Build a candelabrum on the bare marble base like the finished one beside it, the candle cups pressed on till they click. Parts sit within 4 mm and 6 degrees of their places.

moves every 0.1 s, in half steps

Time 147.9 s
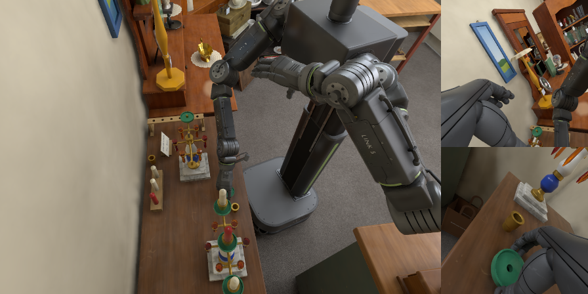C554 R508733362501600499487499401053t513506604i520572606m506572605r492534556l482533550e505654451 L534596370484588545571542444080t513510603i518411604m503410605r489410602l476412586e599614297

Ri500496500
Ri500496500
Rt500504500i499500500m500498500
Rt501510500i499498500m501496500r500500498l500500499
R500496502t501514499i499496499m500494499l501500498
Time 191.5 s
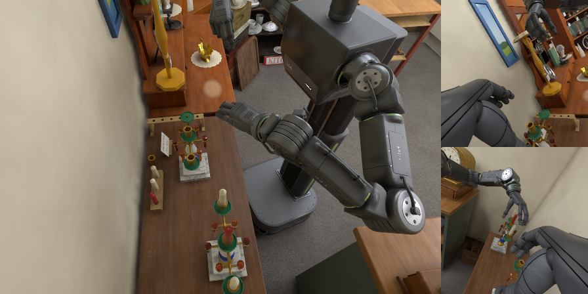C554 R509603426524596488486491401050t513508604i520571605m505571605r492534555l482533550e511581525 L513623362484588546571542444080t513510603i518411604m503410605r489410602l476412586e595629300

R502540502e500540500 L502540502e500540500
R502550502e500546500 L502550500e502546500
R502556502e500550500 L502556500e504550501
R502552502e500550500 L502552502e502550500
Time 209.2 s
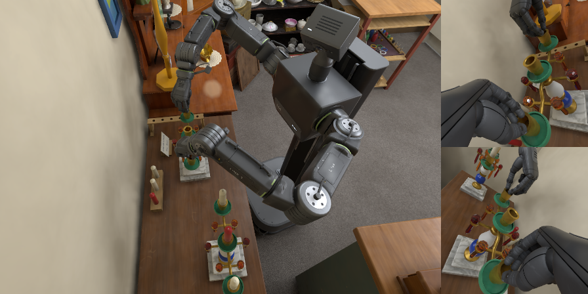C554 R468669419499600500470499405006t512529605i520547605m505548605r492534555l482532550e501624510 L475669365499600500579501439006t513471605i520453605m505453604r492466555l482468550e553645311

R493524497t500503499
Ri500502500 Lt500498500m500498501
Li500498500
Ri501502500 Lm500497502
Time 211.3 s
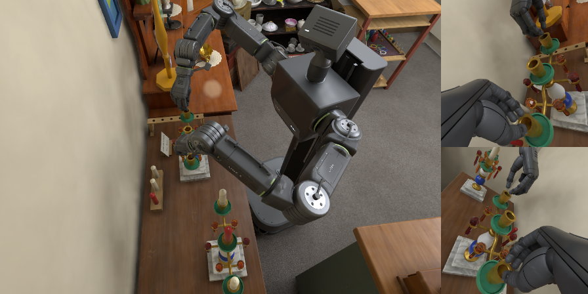C554 R468666419500600500470500405010t513529604i520551605m505551606r492534555l482532550e502623511 L475666364500600500579500439010t513472604i520450606m505449605r492466556l482467550e554644312

R502516500 L502518500
R502516500 L502518500
R500514498 L500518500
R498512498 L498518500
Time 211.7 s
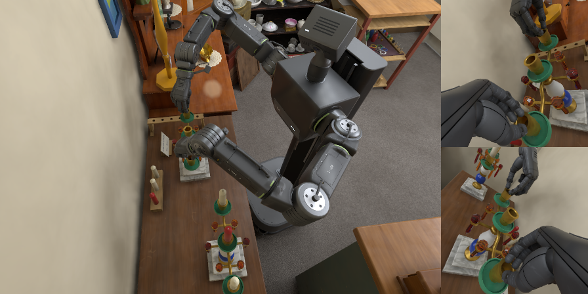C554 R467668419500600500470500405010t513528604i520551605m505551605r492534555l482532550e502624511 L475669364499600500579501439009t513472604i520450605m505449605r492466556l482467550e554645311

R498512498 L498520500i500499500
R498516498 L496526499
R495518497 L494530499i500498500e498506500
Ri500501501
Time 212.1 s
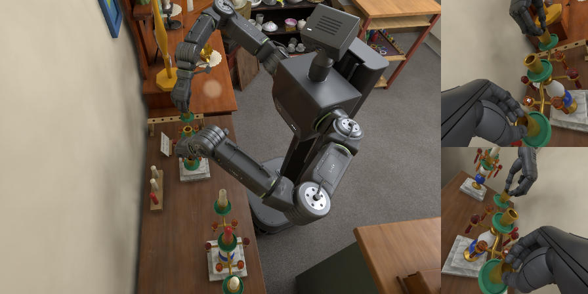C554 R467668419499600499470499405010t513527604i520550604m505550604r492534555l482532550e501624510 L475669364498600500579501439010t512474604i520451604m505450605r492466556l482467550e553646311

R494520499i500502501 Lt501498500i500497501
Rt501507498i499499500m500498500r500500499l500500499
Rt501513496i499497499m500496498r500500497l501500498 Li501496502
Rt501514496 Lt502497500i501496502
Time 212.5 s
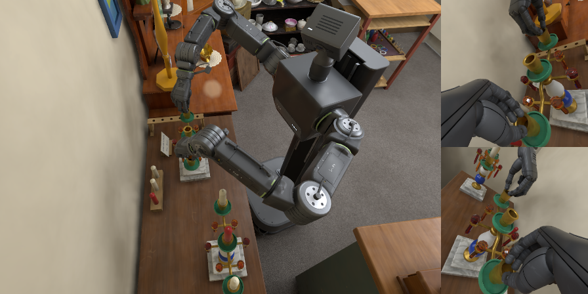C554 R468668419499600499470499405009t512527604i520550604m505547604r492534553l482532549e501624510 L475669364499600500579501439010t512473605i520451605m505450605r492466556l482467550e553645311

Rt502513496l501501498 Li501495502m501498502
Rm500499500r500500498l501500498 L495530497
Rt502511496r500500498 L495532497
Rt502511497m500501501r500500498l500500498 Lt502497499i501494501
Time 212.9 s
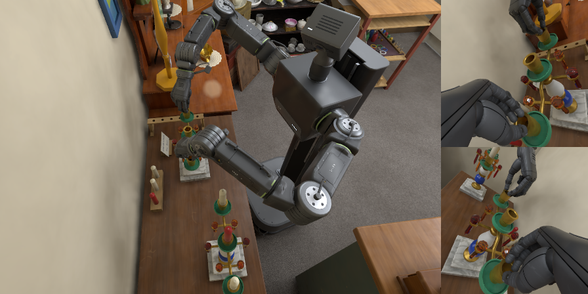C554 R467668419499600499469499405008t512528604i520550604m505546603r492534551l483533546e501624510 L475670364498600500579502439010t512473605i520451605m505450605r492466556l482467550e554645311

Rt501510497i499497499r500500498l500500498 L494532499
Rr500500498 Lt502496500
Rr500501498l500501498 Lt502496500i501494502m500498501
Li501493502
R494520499t502512496i500496499m500499499 L494528499m500498501
R496512501i500495499r500501499l500501499 L498512500
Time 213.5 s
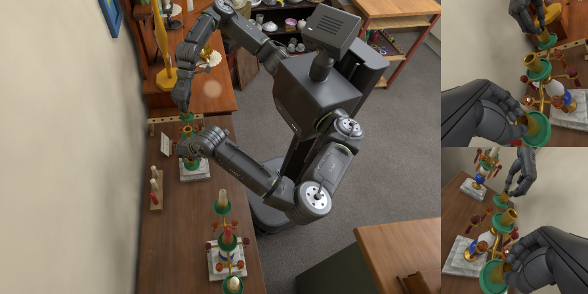C554 R468668419499600499469499405008t512528604i519551604m505546603r492534548l482534544e501624510 L475670364498600500579501439010t512472605i520450605m505449605r492466556l482467550e554645311

R501504504t502513496 L502496500t502496499i501493502
R501494504t502514496m500499500 L502486500
R503486504r499501499l500501500 L504478501
R504476501t502511496 L504474501t501500500i500497501
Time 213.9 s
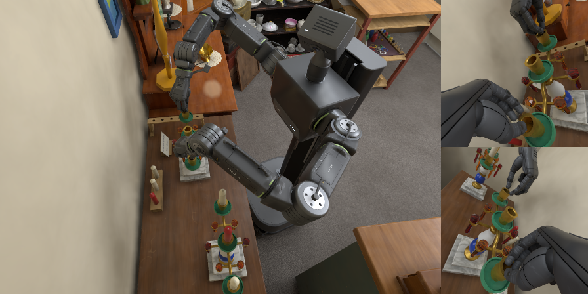C554 R467667420500600500469500405000t513537602i519546603m505545603r491536547l482535543e501624511 L475667364500600500579500439010t514469604i521444607m506448606r492466556l482467550e554644311

R508474499t501495501i501504502m500505502r500498508l501498507 L508474500t499503500i499504499m500501499
Rm500505502 Li499506499
Rr500499507
Rr500500502 Lm500501500
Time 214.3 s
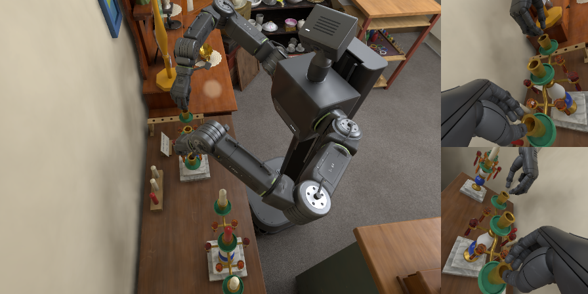C554 R468665419500600500470500405009t513529604i520550605m505550605r492534555l483533550e502623511 L476665364500600500579500439010t513472604i520449606m505449605r492466556l482467550e554643311

R502500500l500500501
hold
hold
hold
R502500500
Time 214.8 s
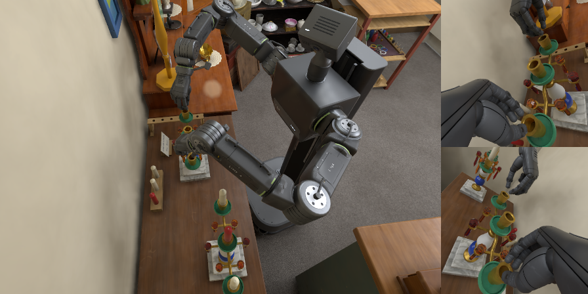C554 R468665419500600500470500405010t513528604i520550605m505550605r492533555l482533550e502623511 L475665364500600500579500439010t513472604i520449606m505449605r492466556l482467550e554643311

hold
hold
R508482490495500497500t500494500i500506500m500506500 L506478497504496499500t500506501i500494500m500494500
R514466475491500496500t500488500i500512500m500512500 L510456490508492500500t500512501i500488500m500488500
R515466438484500491500t500484500i500516500m500516500e487484462 L527432470515486505500t500517500i500484500m500484500
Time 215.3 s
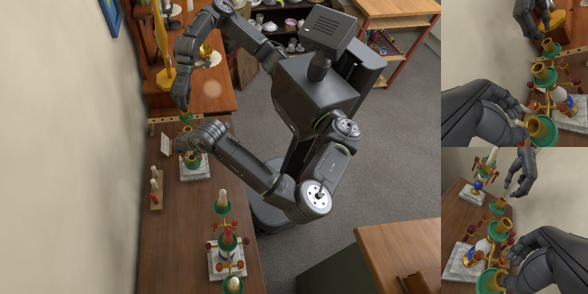C554 R469661416502600497469497405025t513521604i520558605m505558605r492533555l482533550e502622510 L476660363500600503581502442025t513479605i520441606m506441605r492466556l482467550e554642311

R506482405480500490500m500512500e472486438 L546420453520482508500t500515500i500485500m500485500
R479496388478498490500m500507500e458498416 L559414438525478512500
R448508388480498492500t500497500e450518408 L563410435527478515500
R421526405482500493500e450534408 L565414435528476517500
